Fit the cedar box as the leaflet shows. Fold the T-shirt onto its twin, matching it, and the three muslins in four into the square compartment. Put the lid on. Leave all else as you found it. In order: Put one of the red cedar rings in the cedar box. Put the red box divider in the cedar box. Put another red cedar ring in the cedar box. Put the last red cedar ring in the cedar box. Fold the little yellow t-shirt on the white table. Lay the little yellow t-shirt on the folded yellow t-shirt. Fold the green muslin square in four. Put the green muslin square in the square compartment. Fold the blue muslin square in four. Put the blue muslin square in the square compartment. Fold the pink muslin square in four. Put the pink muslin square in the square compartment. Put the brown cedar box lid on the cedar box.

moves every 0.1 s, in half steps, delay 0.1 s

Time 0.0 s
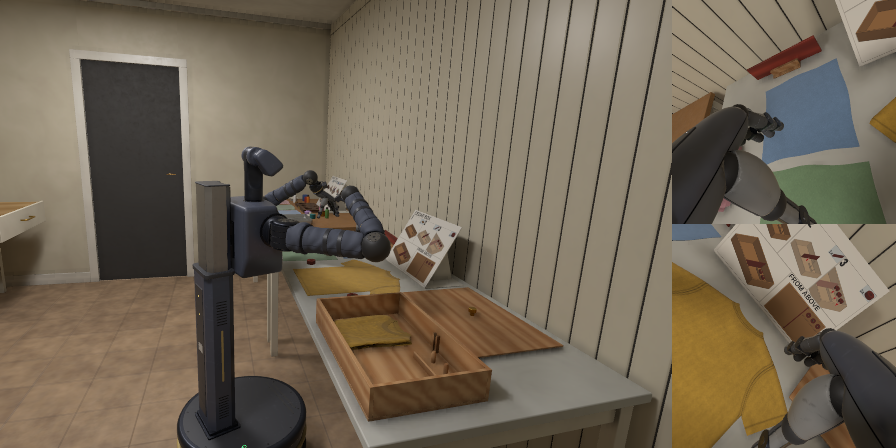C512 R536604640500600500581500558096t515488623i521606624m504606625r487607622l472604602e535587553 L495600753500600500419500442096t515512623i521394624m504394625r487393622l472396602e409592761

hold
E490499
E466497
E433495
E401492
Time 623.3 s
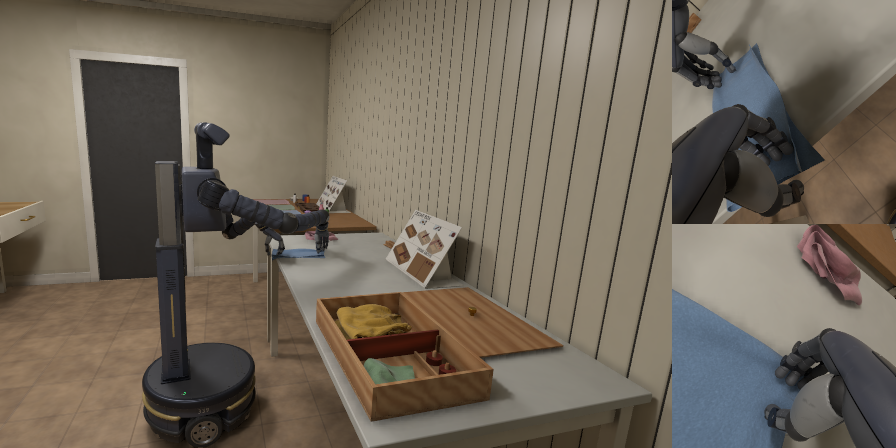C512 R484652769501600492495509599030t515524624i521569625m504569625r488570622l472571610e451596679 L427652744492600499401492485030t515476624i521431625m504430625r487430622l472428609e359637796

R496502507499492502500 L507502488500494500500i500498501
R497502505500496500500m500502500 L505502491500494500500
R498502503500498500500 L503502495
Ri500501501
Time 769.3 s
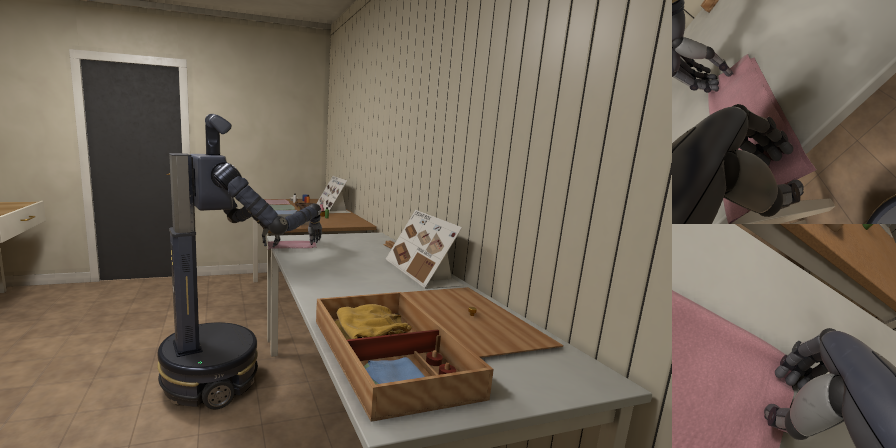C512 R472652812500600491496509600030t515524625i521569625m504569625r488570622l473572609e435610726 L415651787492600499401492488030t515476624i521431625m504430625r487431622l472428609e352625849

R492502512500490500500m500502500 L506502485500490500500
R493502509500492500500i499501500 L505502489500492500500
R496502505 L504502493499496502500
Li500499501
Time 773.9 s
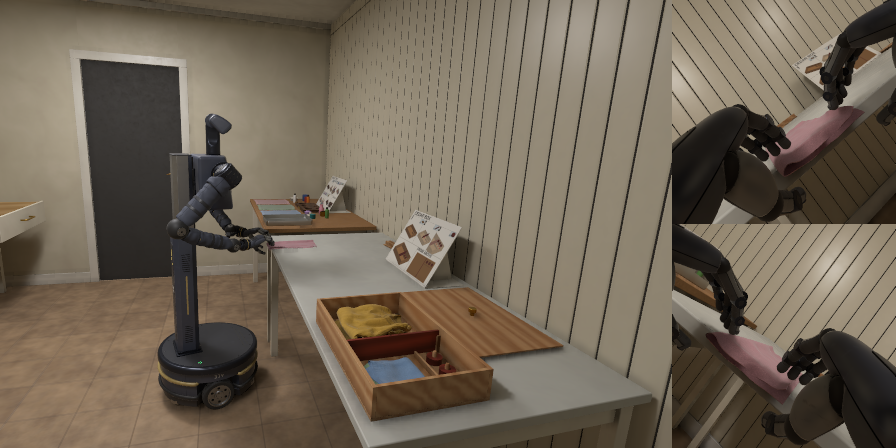C512 R412655780554567551548426547046t515516625i521577626m504577625r488578622l472579609e327610689 L404655808573567484435574514045t515483624i521423625m504423625r487423622l472421609e307611878

hold
R502500501
R506502502502500499500 L504500501499500498500
R510502503505500497500 L510502503499500496500
R516504502505500495500 L517504505500500494500
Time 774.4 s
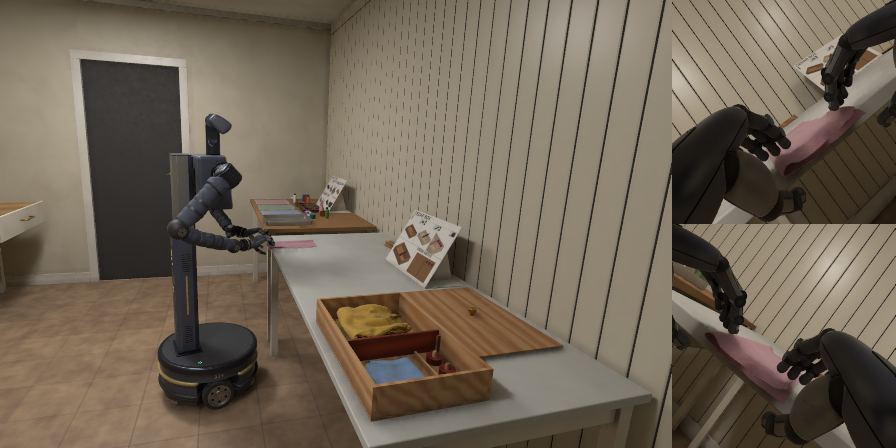C512 R413655780554566553547424545046t515516625i521577626m504577625r488578622l472579609e328611689 L405655808574566484436575514045t515483624i521423625m504423625r487423622l472421609e308611878

R520504504506500493500 L521504508498500491500
R521504506504500495500 L521502508498500493500
R519502505503500497500 L519502507499500496500
R519500505 L519500505
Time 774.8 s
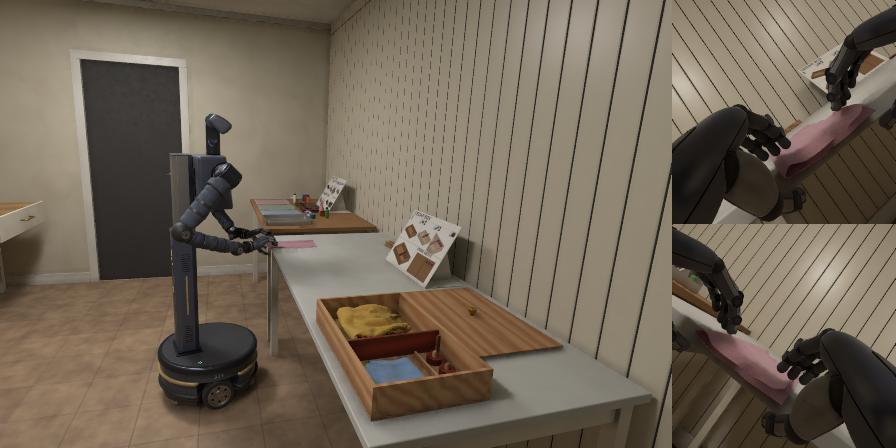C512 R417656781557562554545421543046t515516625i521577626m504577625r488578622l472579609e331614690 L409655810577562483439578513045t515483624i521423625m504423625r487423622l472421609e310612877

R517500505 L517500505
R513498504 L513500504
R510500503 L510500503
hold
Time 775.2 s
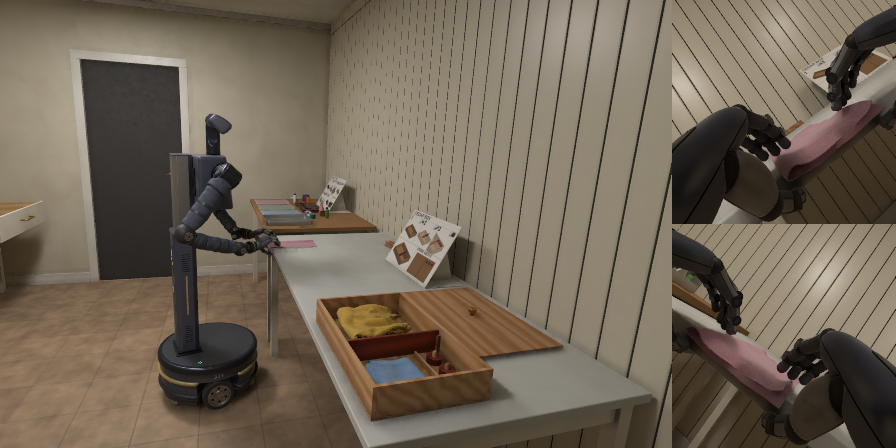C512 R421656782557561555544421542046t515516625i521577626m504577625r488578622l472579609e334616690 L413655811577561483440579513045t515483624i521423625m504423625r487423622l472421609e312613877

hold
L500500500
hold
Rt500505500i500495500m500495500r500496500l500494500 Lt500496500i500504500m500504500r500504500l500505500
R499502502r500495500 L499504498t500495500i500505500r500505500l500506500
R497504503t500505500i500494500m500495500r500495500l500494500 L499508496i500505500m500504500r500505500l500506500
R495504503498500501500t500505500i500494500m500495500r500495500l500494500 L497508495499500502500t500496500i500505500m500504500r500505500l500506500
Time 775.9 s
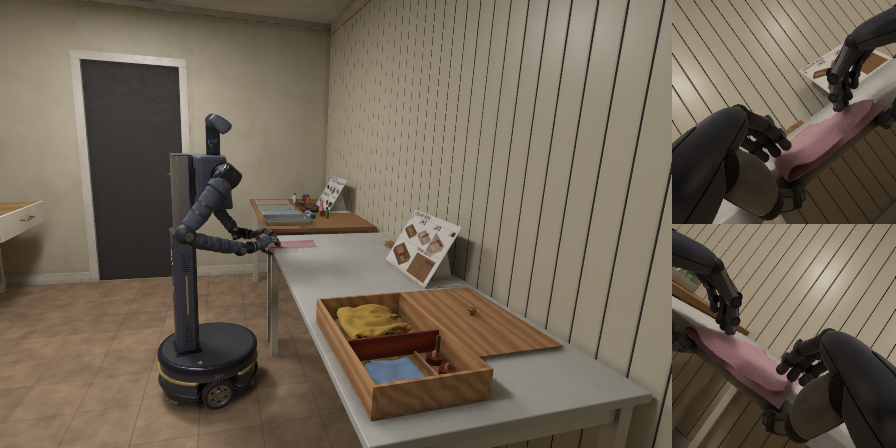C512 R421656782557561555544421542039t515520625i521573626m504573626r488574622l472575609e334617691 L413656811577562483440579513039t515480624i521426625m504426625r487426622l472425609e313613877

R495504503497500503500t500505500i500494500m500495500r500495500l500495500 L498506493501500504500t500496500i500505500m500504500r500505500l500505500
R497500503497500503500t500505500i500494500m500495500r500495500l500495500 L500500494501500504500t500496500i500505500m500504500r500505500l500505500e506498502
R497496503496500505500t500505500i500494500m500495500r500495500l500495500 L500496494500500506500t500496500i500505500m500504500r500506500l500505500
R497496503495500505500t500506500i500494500m500494500r500495500l500495500 L499496496502500507500t500496500i500505500m500504500r500506500l500505500
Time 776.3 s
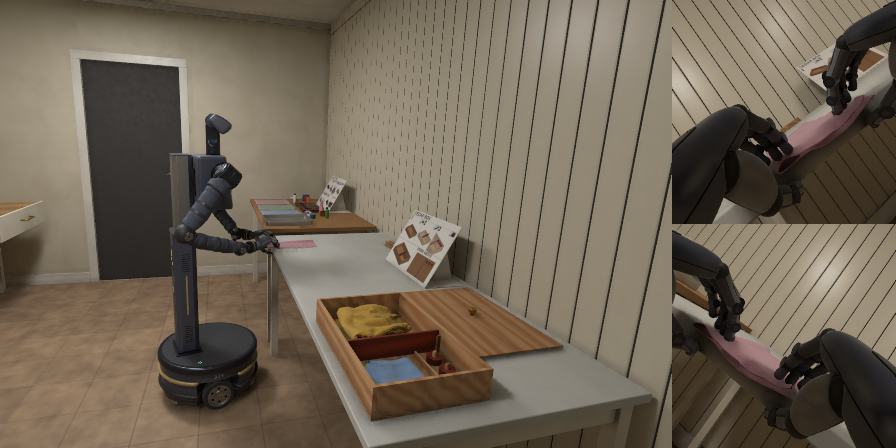C512 R420656783556563554546423544027t515525625i521567626m504568626r488568622l472568609e333616691 L413657809576563484438577513030t515476624i521432625m504431625r487432622l472432609e313613877

R496496505495500505500t500506500i500493500m500494500r500495500l500495500 L499494496502500507500t500495500i500506500m500504500r500506500l500505500
R496496505494500507500t500501499i500493499m500494499r500494500l500495500 L499494496502500509500t500495500i500506500m500505500r500506500l500505500
R497496503492500508500i500492499m500494499r500495500l500496500 L499494496503500511500t500495500i500507499m500504500r500506500l501505500
R497496503491500510500i500492499m500494499r500494500l500495500 L501494496503500513500t500495500i500508499m500505500r500506500l501505500
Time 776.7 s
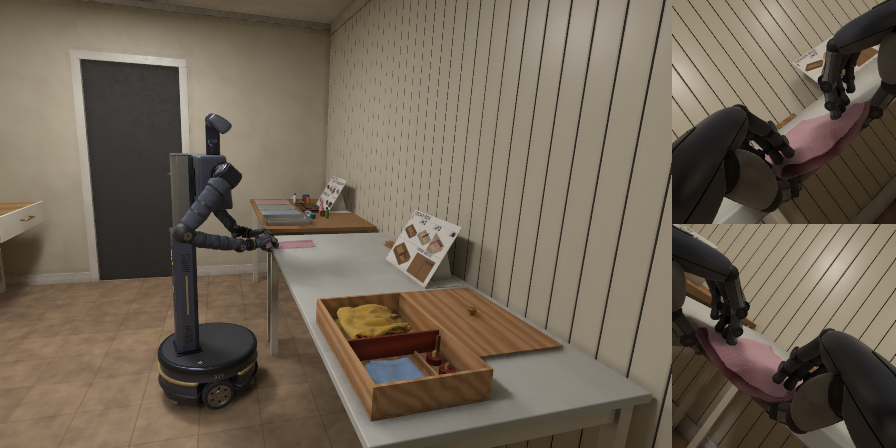C512 R419655784553568551549426547016t515530625i521561626m504562626r488562622l472562609e332616692 L412656808572568485434574514019t515470624i521436626m504436625r487439622l472438609e313613877

R496496505491500510500t500499500r500494500l500495500 L502494494503500513500t500495500i500507499m500505500r500506500l500505500
R496496505491500510500i500492499m500494499r500494500l501495500 L500492494503500513500t500495500i500507500m500505500r500506500l500504500
R497496503488500511500i500493499m500495500r500494500l501495500 L499494496503500513500t500495500i500507500m500505500r500506500l500505500
R499498502491500510500i500493499m500495500r500494500l500495500 L501496496503500511500t500495500i500507499m500505500r500506499l500505500
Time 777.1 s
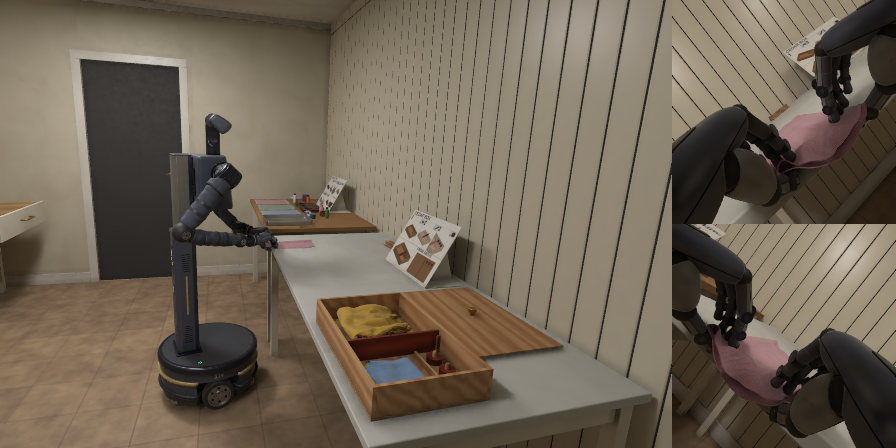C512 R419654784548574546554433551012t515529624i521555626m504556625r488554622l472556609e330615693 L412654807565575486427566515008t515465625i521442626m504442625r487447622l472444609e314612878

R499500502495500505500i500493498m500495500r500494500l500495500 L499498496502502507500t500495500i500509498m500505500l500505500
Rm500494499l500496500 L499500498501502504500t500494500i500504499m500506500l500504500
R498504499499500502500m500493499 Lt500493499m500506499r500501500
Rt500509498i499495498m501496498 Lt500492499m500507499
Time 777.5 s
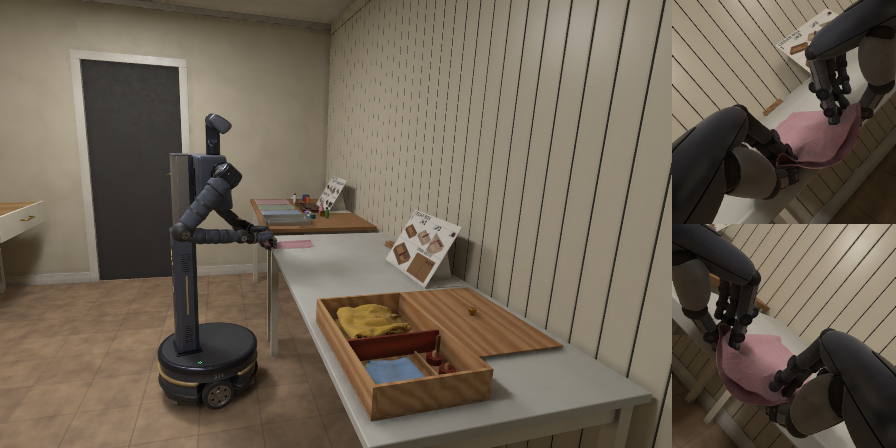C512 R418653785545578543556438554008t515528624i522550626m503552626r488547622l472549609e329615695 L412653807560579486423562517000t516461626i521446627m504446627r487453621l472451609e315611879

Rt502524493i498488495m501493496 Lt500490496i499508497m501505497
R500506500t504535485i497481491m501489493 Lt502476490i499516494m501509495
Rt504534484i497480490m501489494 Lt502475489i499517494m501510495
Ri496478489m502489494 Lt502475489
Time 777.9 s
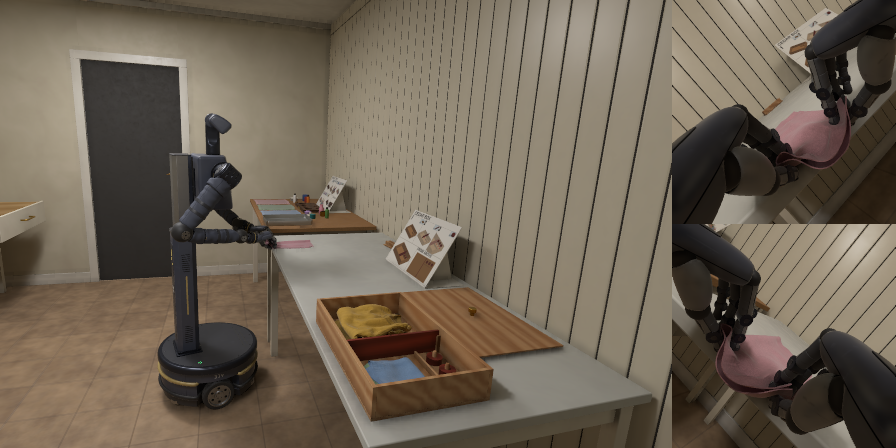C512 R418653785545578543557438554000t515536623i522550625m503550625r488547622l472549609e329615695 L412653807560579487423562517000t516459625i522446626m504446627r487453621l472451609e315611879

Rt505533484 Lt502474488i496517493m501510495
Ri497477488m500488494 Lt502473488i495517493m501511495
Lt503472488i497519493
Lt505474489
